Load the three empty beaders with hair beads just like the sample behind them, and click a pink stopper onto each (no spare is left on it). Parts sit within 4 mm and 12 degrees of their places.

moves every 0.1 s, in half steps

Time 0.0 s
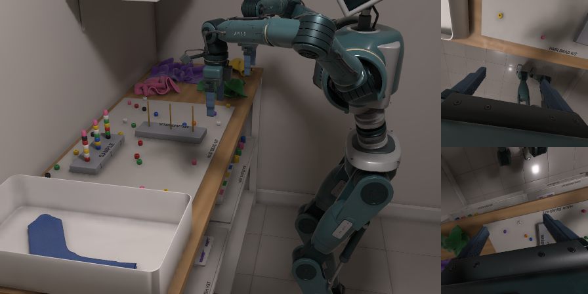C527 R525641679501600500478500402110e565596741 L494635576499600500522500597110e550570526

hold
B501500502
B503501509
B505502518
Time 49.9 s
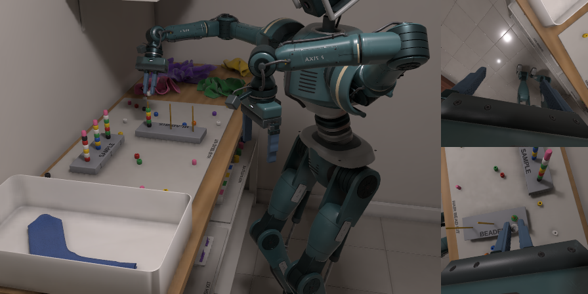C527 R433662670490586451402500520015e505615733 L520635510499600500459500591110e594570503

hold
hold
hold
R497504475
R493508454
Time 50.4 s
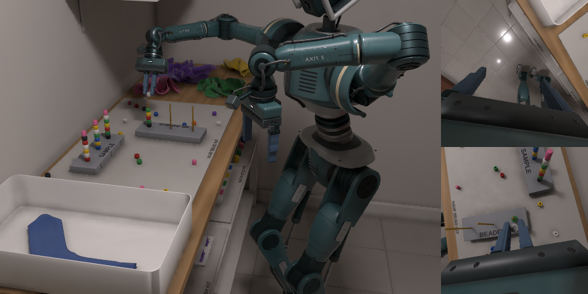C527 R433663670490586451402500520015e504615732 L520635510499600500459500591110e594570503

R495512464
R498512489
R500514500
R500514502
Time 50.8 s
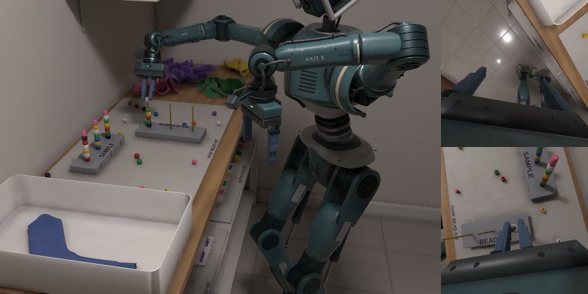C527 R432666664490586451402500520015e501616731 L520635510499600500459500591110e594570503

R500510500
hold
hold
hold
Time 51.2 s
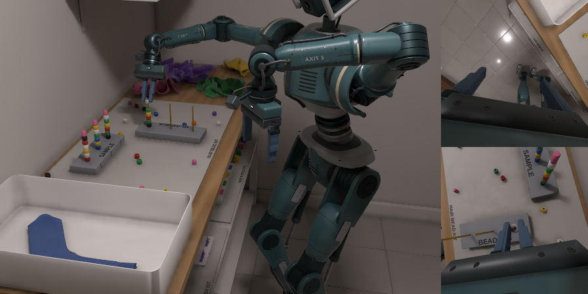C527 R432667664490586451402500520015e501616731 L520635509499600500459500591110e594570503

R500512500
R500522500
R498522500
R500516500500500500517
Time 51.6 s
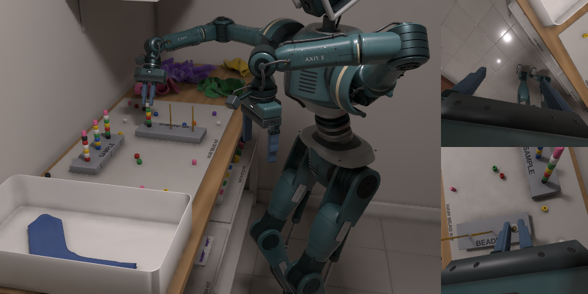C527 R432671664490586451402500519016e501617730 L520635509499600500459500591110e594570503

R500510500
hold
hold
hold
hold
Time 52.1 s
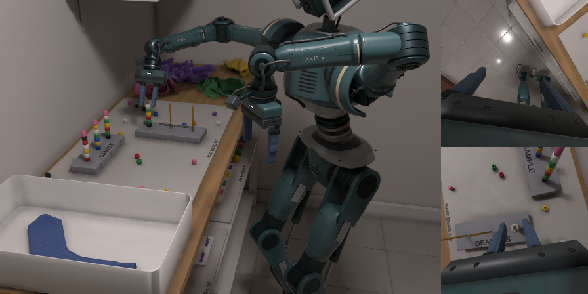C527 R432672664490586451402500519032e501617730 L520635509499600500459500591110e594570503

R500498520500506500500
R501498543500514500500
R498500563500524500500
R492504572500530500500
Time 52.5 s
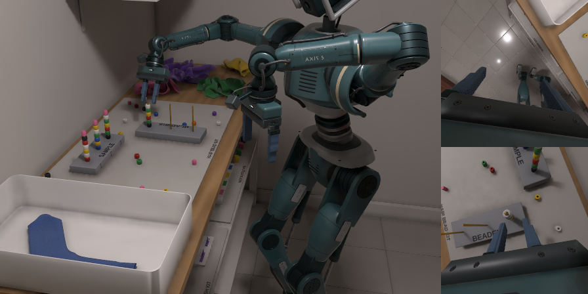C527 R431672674483586453405500533032e506616734 L520635510499600500459500591110e594570503

R485508574500534500500
R479512573500536498500
R473514574500536500500
R469516573500534500500
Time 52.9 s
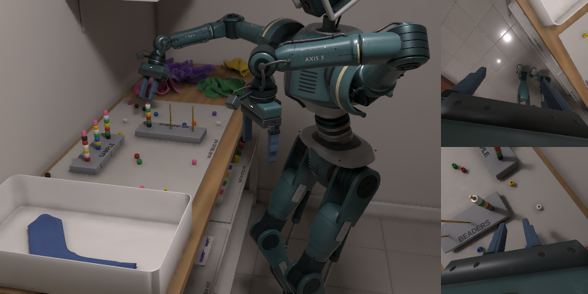C527 R427674688473586458416500554032e512615738 L520635509499600500459500591110e594570503

R467516571500534500500
R466518569500536500500
R464520568500536500500
R462520568500534500500
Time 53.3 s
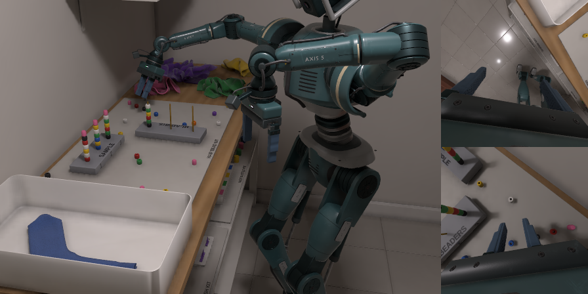C527 R419678705462586467435500576032e512615738 L520635509499600500459500591110e594570503

R462522568500534500500
R462522566500536500500
R460522565502536500500
R458524565502536500500
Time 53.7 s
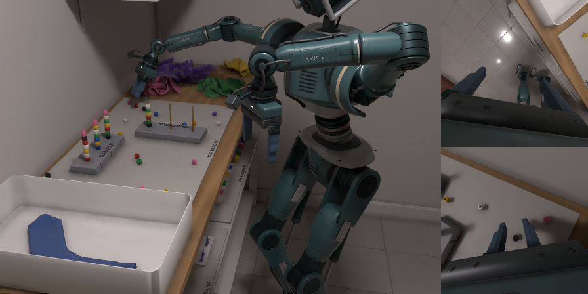C527 R410683720455587479458500591032e509617736 L520635509499600500459500591110e594570503

R459526563500534500500
R461526563500534500500e466508475
R467524554500530500500
R471520545502526502500
